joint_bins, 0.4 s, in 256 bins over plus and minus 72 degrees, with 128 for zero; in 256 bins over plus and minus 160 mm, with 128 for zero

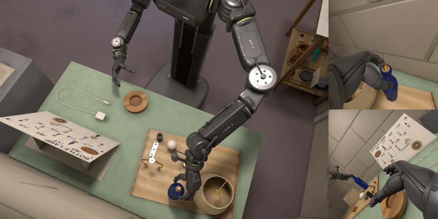R joints -23 15 -7 108 112 -29 -15, 397 -87 143, 23 97 -3, 97 -23 0, 81, tips 13 -9 104, 18 87 105, 3 88 105, -10 88 102, -24 86 87. L joints 83 52 -100 70 48 -44 109, 693 396 225, 41 -28 -87, -56 -83 0, 47, tips 13 -9 105, 20 -69 106, 5 -69 106, -8 -34 56, -18 -33 50. Torso joints 788. Base. Camera 789 371 1126, -33 -20 -92, -56 83 2

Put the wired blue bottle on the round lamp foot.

128 128 128 128 128 128 128 255 128 128 128 128 128 128 128 128 128 128 128 128 128 128 128 128 128 128 128 128 128 128 118 128 124 128 128 132 128 128 133 128 128 128 128 128 128 128 128 128 128 128
